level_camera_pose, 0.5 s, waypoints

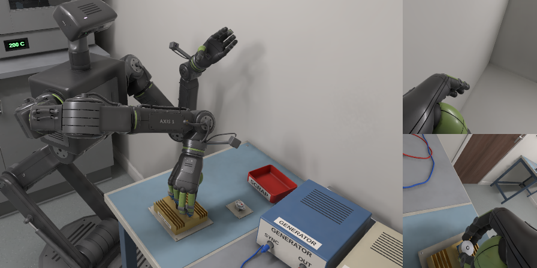R 6 685 753, 0 100 0, -28 0 -96, 18, tips 16 30 124, 23 62 125, 5 63 125, -10 41 58, -21 40 52. L 53 364 1109, 3 -33 -94, -67 69 -26, 96, tips 15 12 123, 21 -106 124, 4 -106 125, -13 -107 122, -28 -104 102. Base. Camera 756, 3 52 85, 100 -5 0
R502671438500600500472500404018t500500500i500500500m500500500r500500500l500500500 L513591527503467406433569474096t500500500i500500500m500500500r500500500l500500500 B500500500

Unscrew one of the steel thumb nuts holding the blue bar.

R501671438500600500572500430003t500513496i499495498m500493498r500501499l500502498 L513591527503467406433570474096
